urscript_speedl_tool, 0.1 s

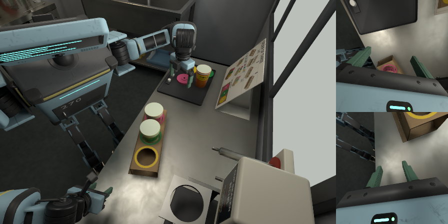R -221 678 195, 14 82 56, 97 0 -24, 55. L 78 553 677, -1 100 0, 66 0 -75, 110. Base. Camera 751, 3 77 64, 100 -3 0

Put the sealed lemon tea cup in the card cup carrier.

speedl(in_tool([0.000, 0.000, 0.000, 0.00, 0.00, 0.00]), a=5) # right
rq_move(129) # right
speedl(in_tool([0.226, -0.032, -0.010, 0.01, 0.03, 0.04]), a=5) # left
rq_move(0) # left
set_base([0.000, 0.000, 0.00])
